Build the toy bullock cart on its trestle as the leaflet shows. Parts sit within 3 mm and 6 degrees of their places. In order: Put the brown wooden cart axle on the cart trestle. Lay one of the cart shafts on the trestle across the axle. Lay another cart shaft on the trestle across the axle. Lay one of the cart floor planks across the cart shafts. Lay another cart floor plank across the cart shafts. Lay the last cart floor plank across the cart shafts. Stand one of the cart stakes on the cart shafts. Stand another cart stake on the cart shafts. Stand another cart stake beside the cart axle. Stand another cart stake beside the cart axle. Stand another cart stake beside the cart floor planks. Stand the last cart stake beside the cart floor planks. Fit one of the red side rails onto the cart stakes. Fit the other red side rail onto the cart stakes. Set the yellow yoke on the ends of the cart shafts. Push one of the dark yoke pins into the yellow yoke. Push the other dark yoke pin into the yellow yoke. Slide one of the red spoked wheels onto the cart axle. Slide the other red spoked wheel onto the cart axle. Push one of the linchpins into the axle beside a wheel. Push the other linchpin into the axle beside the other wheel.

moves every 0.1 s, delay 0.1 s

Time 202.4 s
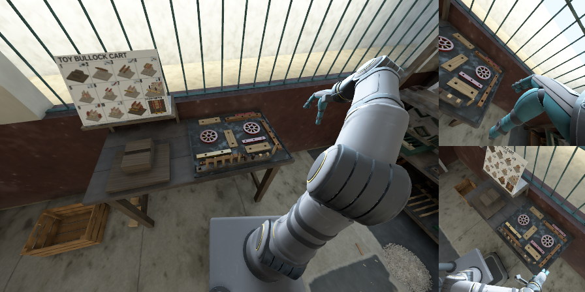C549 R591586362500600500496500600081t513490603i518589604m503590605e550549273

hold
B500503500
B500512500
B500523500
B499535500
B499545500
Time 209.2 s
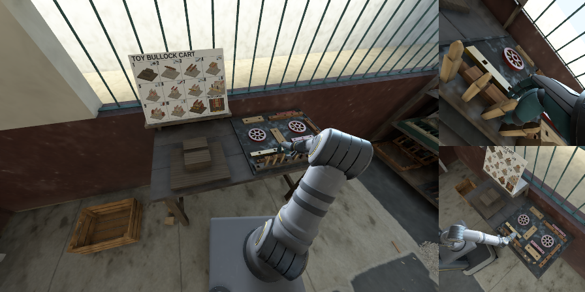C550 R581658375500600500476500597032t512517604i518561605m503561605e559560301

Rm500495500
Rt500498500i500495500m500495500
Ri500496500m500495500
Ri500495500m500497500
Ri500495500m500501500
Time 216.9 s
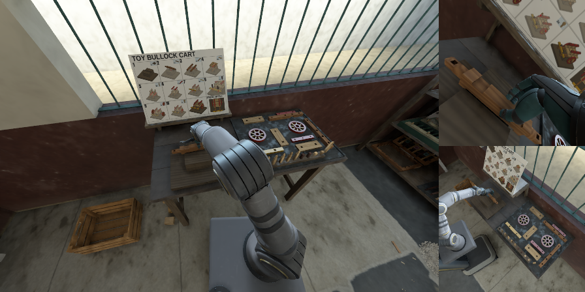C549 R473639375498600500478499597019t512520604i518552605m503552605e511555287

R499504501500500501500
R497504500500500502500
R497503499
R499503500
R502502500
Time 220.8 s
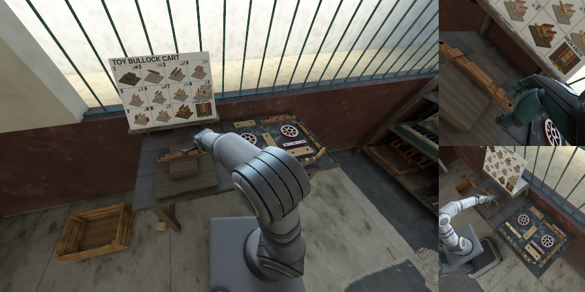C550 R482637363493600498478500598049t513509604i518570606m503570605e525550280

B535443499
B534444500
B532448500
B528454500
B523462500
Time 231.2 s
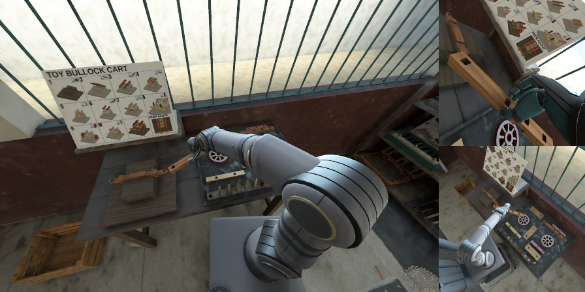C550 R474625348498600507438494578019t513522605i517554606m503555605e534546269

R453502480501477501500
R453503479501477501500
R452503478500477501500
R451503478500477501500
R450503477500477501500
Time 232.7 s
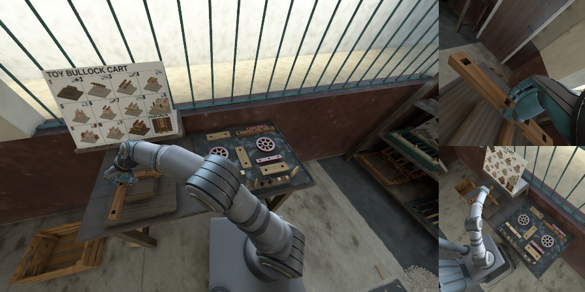C550 R402633316491600502402491484019t513522605i517554606m503555605e497564283

R494518498500495501500
hold
hold
hold
hold
hold
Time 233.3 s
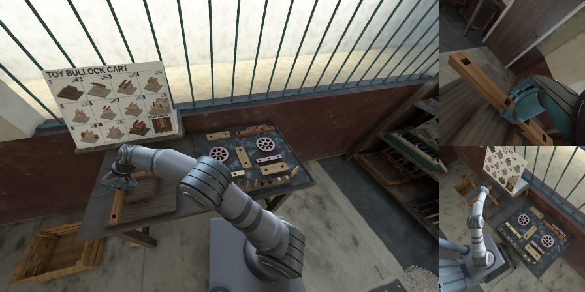C550 R399639314490599501403490478019t513522605i517554606m503555605e493570286

hold
R502501502500499500500
R503502503
R503504503
R502505501
R501505500
hold
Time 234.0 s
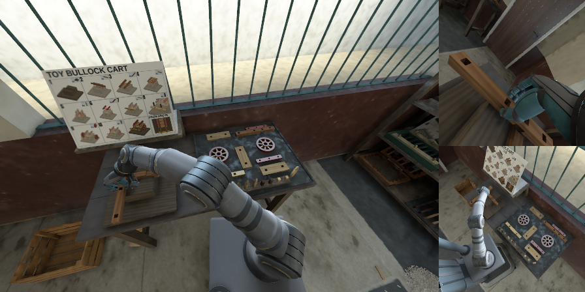C550 R399641315490599501403490477019t513522605i517554606m503555605e493570286

R501501501501500499500
R502500502501500498500
R502500503501500497500
R502500503501501497500
R500501505501501495500
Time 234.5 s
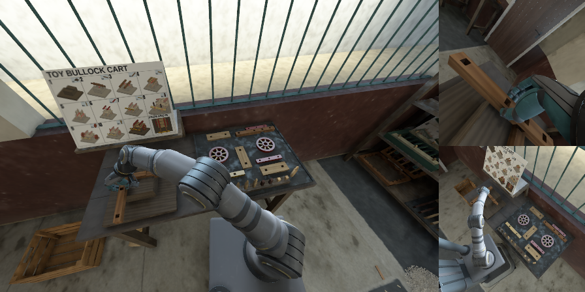C550 R400642316492600502403493477019t513522605i517554606m503555605e492571286

R498502506501501493500
R496502507501500494500
R496501507
hold
R500499503498500501500
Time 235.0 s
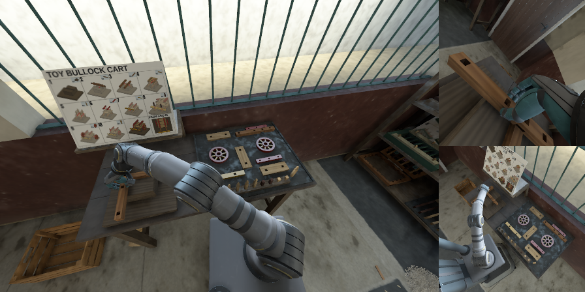C550 R399643318500600504403501477019t513522605i517554606m503555605e489575286

R501499502497500502500t500515496m501496500
R501498502496500503500
R501498502496500504500
R502498501495500505500e502499503
R502500501496500505500
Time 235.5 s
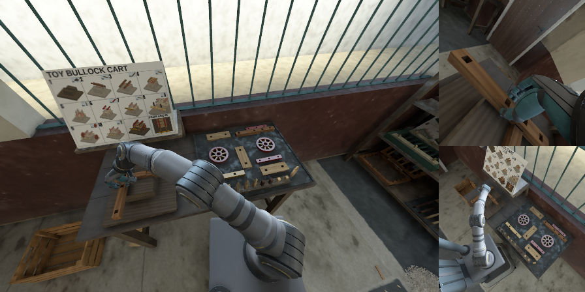C550 R398642319496600499403496477019t513523605i517554606m504555606e489576288

R502501500498500504500
R502502500499500504500
R502501500499500504500
R502501501m500495498
hold
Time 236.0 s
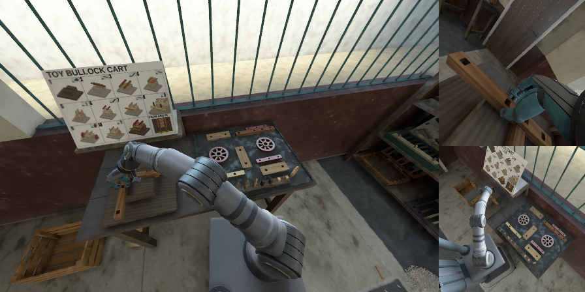C550 R399643319490599496403489478019t512523605i517554606m504555606e491575289

R502499501
R502499501500501500500
R502499501500501497500
R501500501501500494500
R500501501502500491500
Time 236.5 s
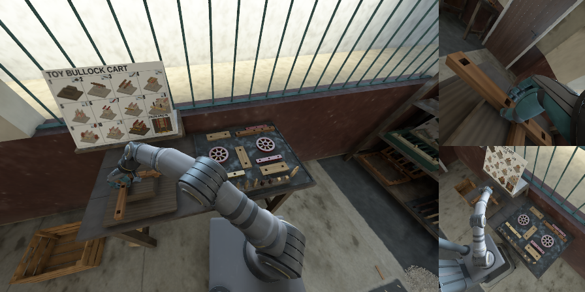C550 R399643319491599496403490478019t512523605i518554606m504555606e491574289

R500501501502500491500
R500501500502500493500
R500502500
R500503501500499499500t502515496m500495498
R501503501499500500500
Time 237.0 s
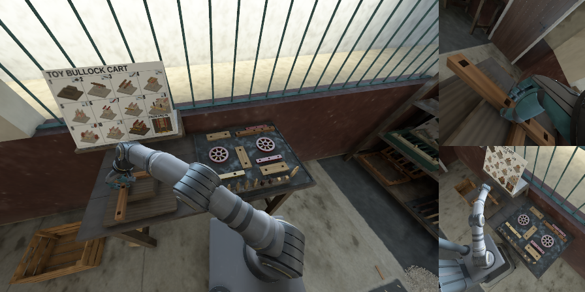C550 R399644318501600498403500478019t512523605i518554606m504555606e488578287

R501502502
R501502501499500500500
hold
hold
R501499502498500498500
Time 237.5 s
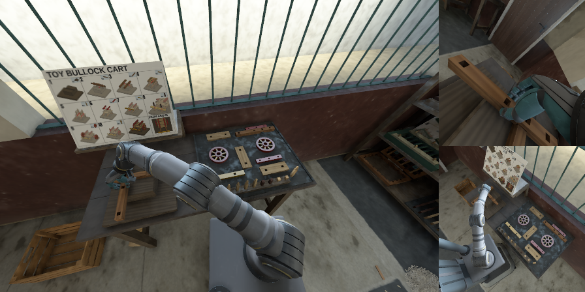C550 R398644319500600497403500477019t513523605i518554606m503555605e487579288

R501497502497500496500
R500496502496500496500
R500494502497500496500
hold
hold
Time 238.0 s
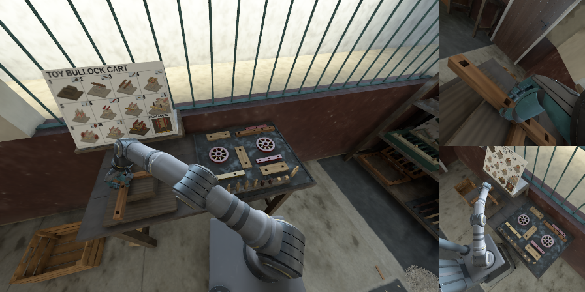C550 R398643319506600493403504477019t513523605i518554606m503555606e486582289

hold
hold
R501499500499501502500
R502498500498501505500
R502498499498501507500
R502498499499501507500
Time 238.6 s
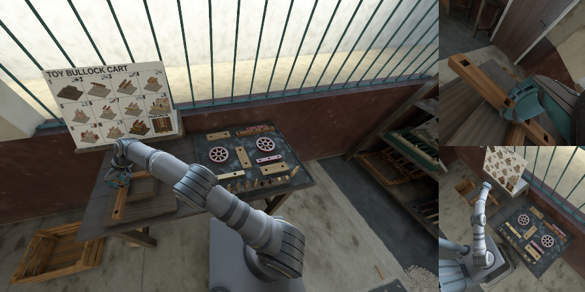C550 R398643319504600492402502478019t513523605i517554606m503555606e486582289

R502499500499501506500
R502500501499500505500
R501501501499500504500
R501501500499500503500
R502501500499500502500
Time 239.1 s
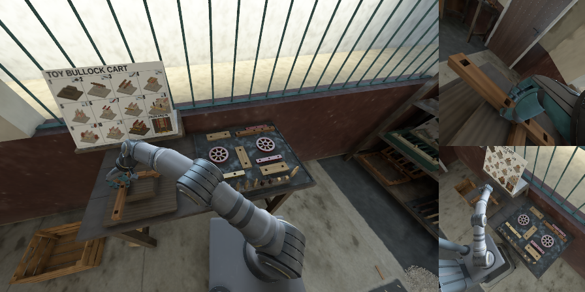C550 R398643319495599490403493479019t513523605i517554606m503555606e489578290

R503500501
R503499501500500501500
R502499501500501500500
R501499500501501497500
R500500500501500494500
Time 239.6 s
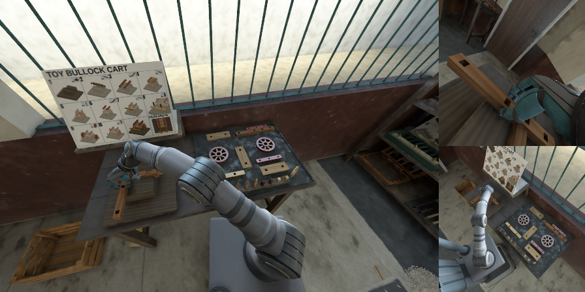C550 R399643319493599489403491479019t513523605i517554606m503555606e490577291

R500501500502500491500
R499501500502500491500
hold
R500501500501499497500
R501502500500499499500
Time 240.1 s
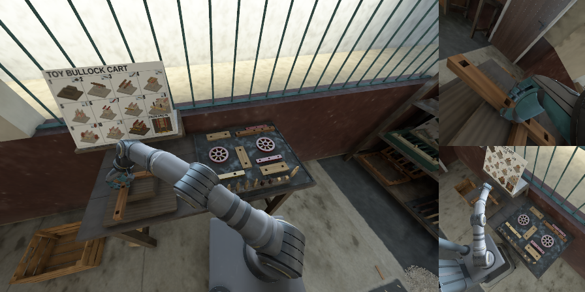C550 R399644319503600492402501479019t512523605i517554606m503555606e487581289

R500502500499499500500
hold
R501500501499500500500
hold
hold
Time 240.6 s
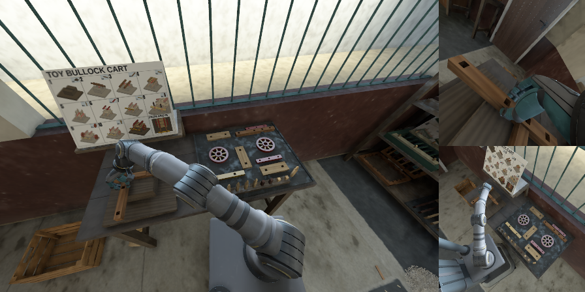C550 R399645318505599491402503478019t513523605i517554606m503555606e486582290

R501500500t501511497i500492498m500496499
Rt500504499i500497499m500499499
Rt500499500i500501500m500501500
Rt500499500i500502500m500502500
Rt500498500i500502500m500502500
R501497501500501500500t500498500i500502500m500503500
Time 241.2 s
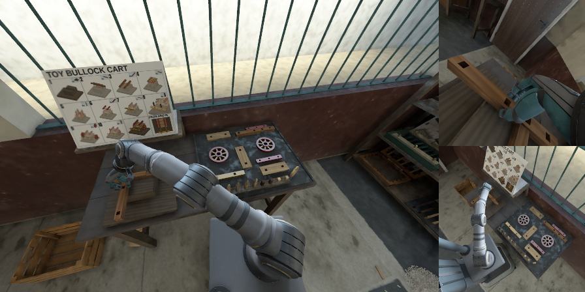C550 R399645318505599491402503478022t513521605i518555606m503556606e486583290

R503484502500503500500t500495500i500506500m500505500
R508471504500507500500t500492500i500510500m500509500
R521463512501511501500
R535467520501514501500t500496500
R547480528501516501500
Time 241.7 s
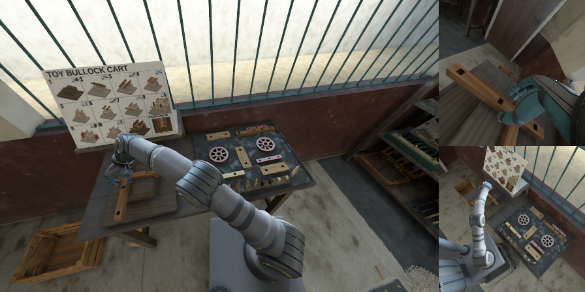C550 R403636321503600491401502488039t512513605i518565606m503565606e489576288

R554494532501517500500
R557504533501519499500
R558507534501520499500i500499500e526477493
R558508533501521500500
R558508534501521500500
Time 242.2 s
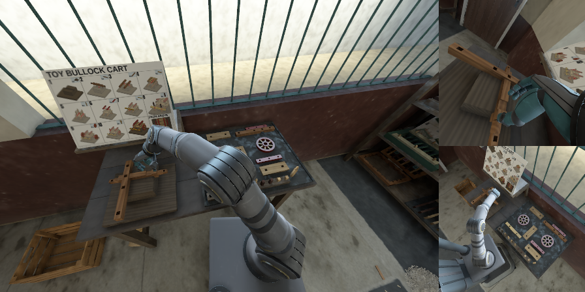C550 R427634335500600492401502516041t512513605i518566606m503566606e503561285

R558508534501522499500
R557508534502522499500
R556508534502522499500
R556507535502523499500
R557508535501523499500
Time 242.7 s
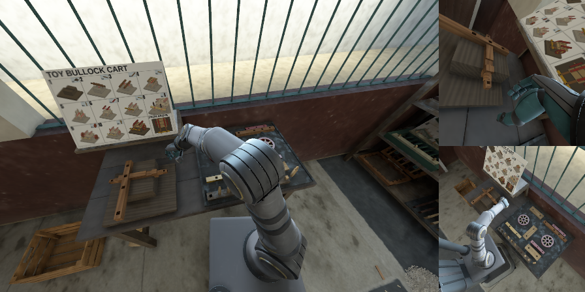C550 R452638350498600495413501549041t512513605i518566606m503566606e513555284

R556508535501523499500
R556508535501522499500e505499504
R556508536501522499500
R556508536501522499500
R556508537501522499500
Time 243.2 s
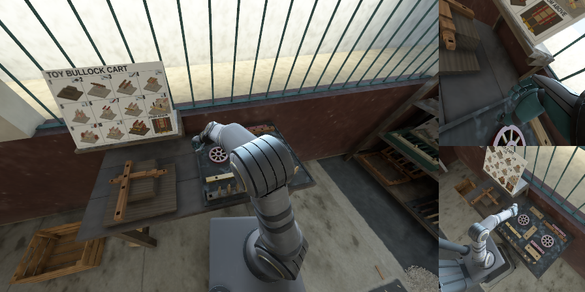C550 R477642366498600497435501576041t512513605i518566606m503566606e517554285

R555508537501521498500
R554509537501520498500
R554508537501519498500
R554508538501518499500
R554508539501516499500e499516524
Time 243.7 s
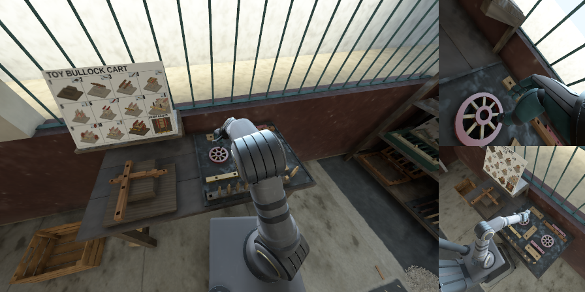C550 R499645381499600498460501591041t512513605i518566606m503566606e518557293

R554508539501515499500
R553508539501510499500
R553508538
R554508539501502500500
R554508539
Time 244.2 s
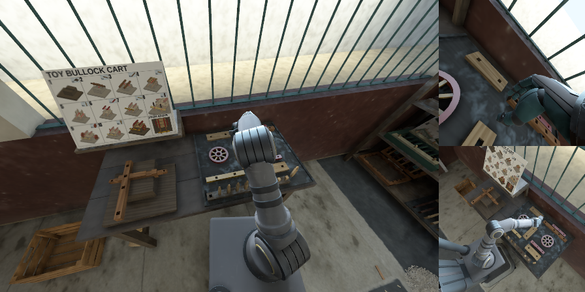C550 R526650400500600499478501598041t512513605i518566606m503566606e520566305

R554508539
R553508539
R551507537
R547507534
R537509527
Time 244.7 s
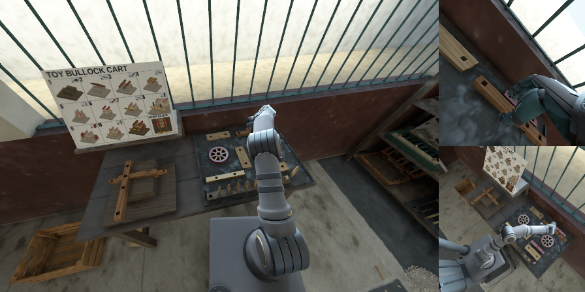C550 R549653417500600499479501598041t512513605i518566606m503566606e533581320

R525511519
R513508510
hold
hold
R500500501
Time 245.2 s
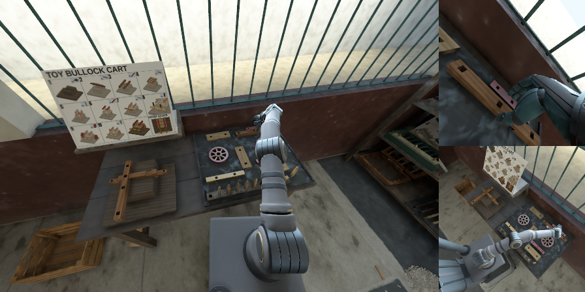C550 R558657423500600499479501598041t512513605i518566606m503566606e542595325

hold
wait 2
Rt500504500i500496500m500497500
Rt500503499i500497499m500499499
Rt501508499i500494499m500497499
Rt500501500i500499500m500499500
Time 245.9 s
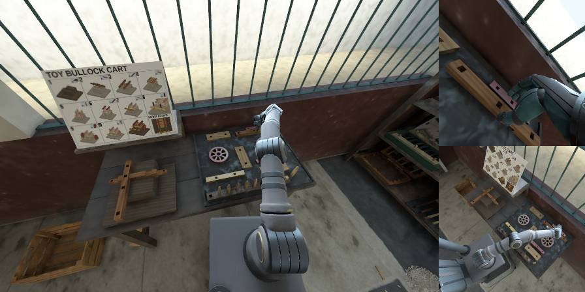C550 R558657423500600499479501598037t512515605i518563606m503564605e542595325

Rt500504500i500496500m500498500
Rt500499500i500501500
Rt500503500i500498500
Rt500499500i500502500m500499500
Ri500501500
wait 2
R501503499
R500508499
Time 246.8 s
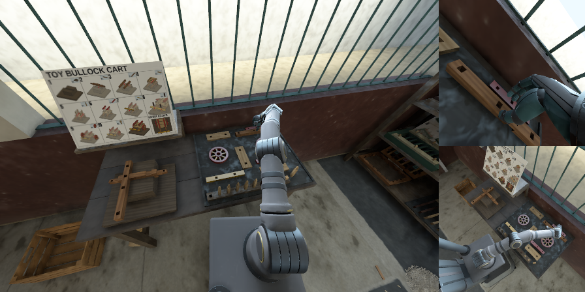C550 R558657423500600499479501598031t513518604i518561605m503562605e542595325

R500511499
R500512500501499500500
R500512500
R500511500
hold
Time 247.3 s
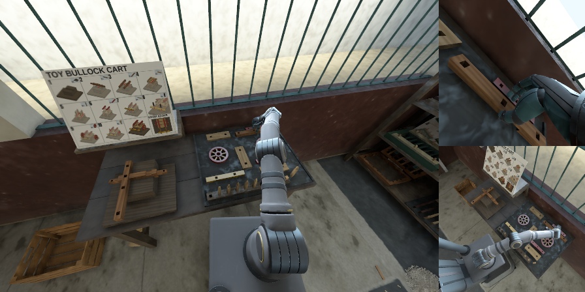C550 R558661423500600500478500598032t513517604i518561605m503562605e543597326

hold
hold
Rt500502500i500498500m500498500
Rt500505500i500495500m500496500
Rm500496500
Rt500504500i500495500m500496500
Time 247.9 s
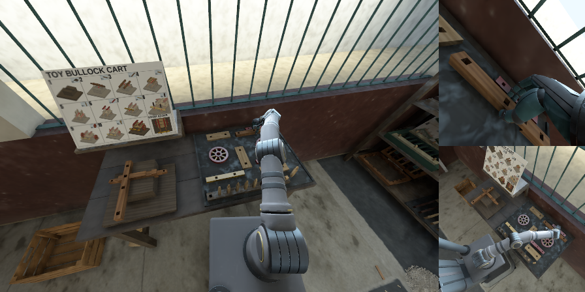C550 R558663423500600500478500598026t513520604i518558605m503559605e543597326

Rt500504500i500501500m500496500
Rt500504500i500501500m500496500
Rt500499500i500499500m500501500
Rt500504499i500495499m500499499
Rt501509497i500492498m500497498
Rt501514496i500491497m500495498
Rm500496499
Ri499492498
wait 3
